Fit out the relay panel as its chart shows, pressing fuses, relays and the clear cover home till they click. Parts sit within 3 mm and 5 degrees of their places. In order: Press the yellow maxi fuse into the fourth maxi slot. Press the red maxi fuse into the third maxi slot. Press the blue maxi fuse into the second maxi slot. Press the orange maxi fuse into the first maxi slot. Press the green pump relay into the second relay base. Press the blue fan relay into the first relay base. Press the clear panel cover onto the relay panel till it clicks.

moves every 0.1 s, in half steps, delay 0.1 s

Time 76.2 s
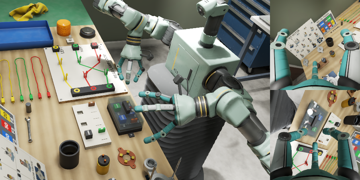C540 R526693491501592460407486466050t500467646i528516647m471517647e492649575 L532650399406535502499494600142t500582647i571459647m429459647e643670384

done
